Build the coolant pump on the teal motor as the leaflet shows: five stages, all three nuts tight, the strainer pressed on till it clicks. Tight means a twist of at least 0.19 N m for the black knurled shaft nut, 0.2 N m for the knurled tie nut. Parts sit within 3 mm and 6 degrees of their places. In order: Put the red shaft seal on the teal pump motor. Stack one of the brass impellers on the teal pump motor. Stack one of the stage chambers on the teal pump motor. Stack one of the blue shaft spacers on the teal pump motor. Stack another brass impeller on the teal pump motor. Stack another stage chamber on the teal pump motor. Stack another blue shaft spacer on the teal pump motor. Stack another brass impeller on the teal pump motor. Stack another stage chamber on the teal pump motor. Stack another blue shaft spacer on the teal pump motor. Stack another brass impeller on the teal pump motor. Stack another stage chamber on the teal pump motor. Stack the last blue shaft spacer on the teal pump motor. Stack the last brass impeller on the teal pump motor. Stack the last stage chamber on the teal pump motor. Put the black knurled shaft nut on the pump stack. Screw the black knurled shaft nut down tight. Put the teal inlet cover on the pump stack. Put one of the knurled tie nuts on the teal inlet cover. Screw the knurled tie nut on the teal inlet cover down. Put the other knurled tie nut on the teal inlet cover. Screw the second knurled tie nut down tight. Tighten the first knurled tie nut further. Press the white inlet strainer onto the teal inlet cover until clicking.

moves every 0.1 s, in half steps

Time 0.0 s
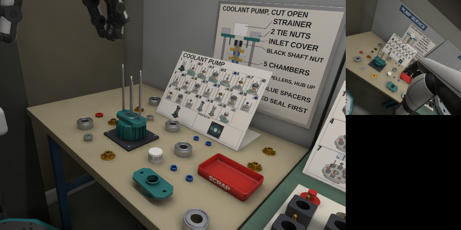C525 R455513359501600500569500572136t521485675i530648677m506649678r482650673l460647646e354436394

hold
B500495500
B501482500
R502500499 B502466500
B502455500
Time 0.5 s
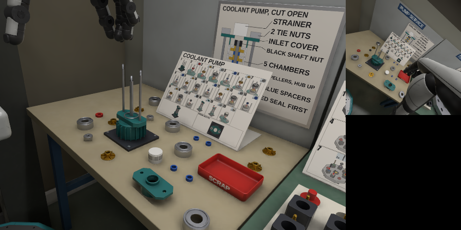C525 R463512353501600500569500572136t521485675i530648677m506649678r482650673l460647646e360436389

B502452500
B502456500
B501468500
B501484500
hold
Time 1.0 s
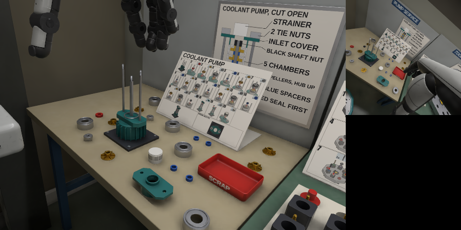C525 R476513341500600500569500572136t521485675i530648677m506649678r482650673l460647646e375436376

hold
hold
hold
hold
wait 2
R499502502
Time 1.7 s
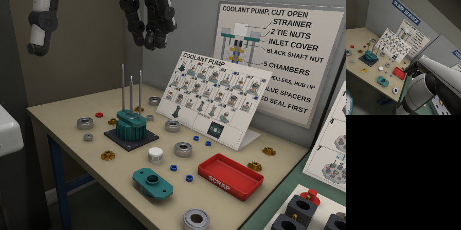C525 R476513342501600500569500572136t521485675i530648677m506649678r482650673l460647646e375436376

R499512502e500512500
R500528500e500530500
R500542500e500542500
R499550502e500544500
R499550502e500542500
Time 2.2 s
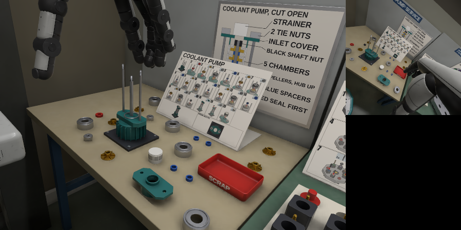C525 R476521342501600500569500572136t521485675i530648677m506649678r482650673l460647646e375444376

R498544501e500542500
R498542501e500542500
R499540502e500540500
R500538500e500540500
R500532500e500542500
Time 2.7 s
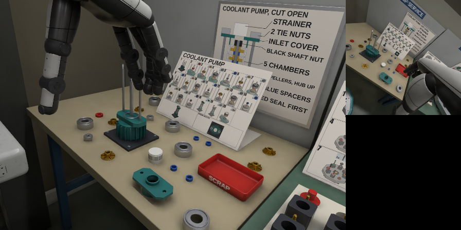C525 R476533342501600500569500572136t521485675i530648677m506649678r482650673l460647646e375455376

R499518502e498534501
R499504502
hold
hold
hold
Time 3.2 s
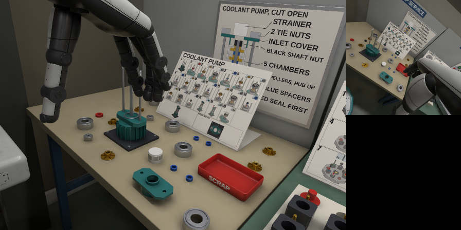C525 R476536342501600500569500572136t521485675i530648677m506649678r482650673l460647646e375460376

hold
Rm500498500
Ri497500500m500479499r500489502l500498501
Ri494500500m500443482r500447494l502472509
Ri493500499m502425449r502413457l508428497
Rm503443434r504429429l510415458
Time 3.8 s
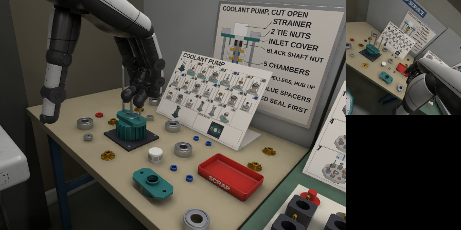C525 R476536342501600500569500572111t521484675i524648677m506586654r483587660l464608655e375460376

Rm503476452r502470435l506447433
Ri499500500r501496468l502485452
Rm500499495l500501479
Rr500500497l501501494
Rl501501496
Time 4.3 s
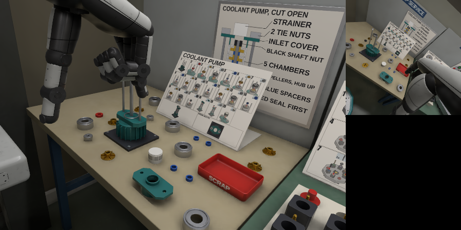C525 R476536342501600500569500572100t521484675i522648676m509562606r485557595l469555587e375460376

R499500502t500502501i500491502
R493504513499494502500t500507501i500486502
R486508529499488504500t500512501i500484501
R475514555498480508500t500513501i500488500
R465520576497472512500i500488500
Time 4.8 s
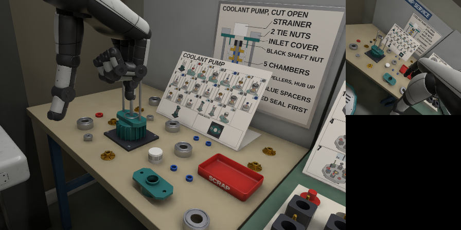C525 R472538348498600499562502578078t521496678i522629678m508562606r486557594l470555585e373460377

R461522585498466514500i500488500
R457524590498464514500t500504498i500488500
R457524590498466514500t500509499i500488493
R457524590498466514500t500511500i500488486
R457524590500464515500t500513500i502488480
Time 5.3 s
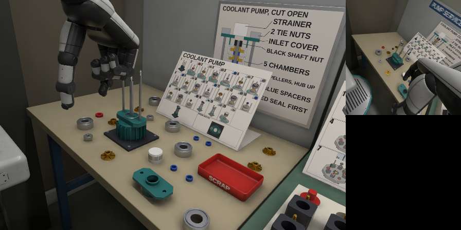C525 R461544371487599492534512593055t522508676i522607670m508562606r486557594l470555585e368460379

R457524590500464515500t500512499i502490486
R457526590500466516500t500511495i501496493
R459524591500468515500t500510490i500497499
R457526590500466515500t501511482i500497500
R457524590500466515500t501511483
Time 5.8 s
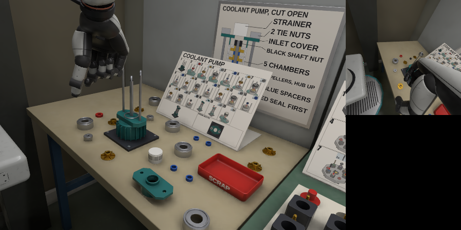C525 R449551395478596483499517599029t523529665i524597656m508562606r486557594l470555585e369460376

R457524590500466515500t501509489
R457526590500466515500t499500503i501495499m500500499r500500499l500500499
R458526588500468515500t499495504i500499500
R457526590500468515500t501500498
R460524587503466513500m500500501
